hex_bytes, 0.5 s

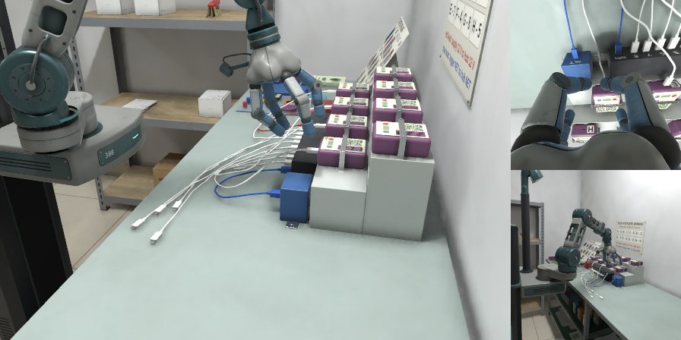R 65 303 839, 29 95 -10, 87 -22 44, 75, tips 0 -23 157, 23 0 157, 0 71 158, -75 0 158. Base. Camera 1276, 0 44 90, 100 1 0

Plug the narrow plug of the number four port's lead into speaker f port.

85545C7308BE6CFC15AA780080080080080080080071C8008DB8007FF800800800
